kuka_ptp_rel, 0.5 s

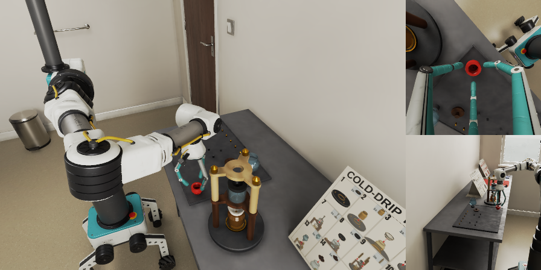R joints 116 81 -123 118 -93 78 111, 393 -349 825, 0 0 -100, -26 96 0, 59, tips 0 -36 199, 31 18 200, -31 18 199. Torso joints 290. Base. Camera 230 -982 1497, 25 78 -57, 94 -34 -5

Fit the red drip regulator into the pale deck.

PTP_REL {A1 -1.71, A2 -0.46, A3 -0.33, A4 -0.33, A5 -1.02, A6 -1.78, A7 0.35}
GRIP(58.8)
